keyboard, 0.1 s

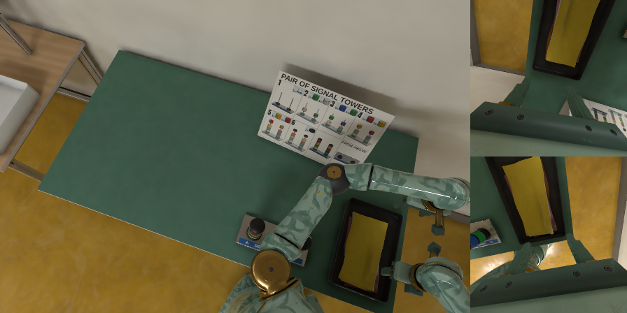R 478 976 -12, 1 100 0, 95 -1 -33, 70. L 553 978 189, 0 100 0, -94 0 34, 70. Base. Camera 2005, 0 94 35, 100 0 0

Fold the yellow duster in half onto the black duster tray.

esc
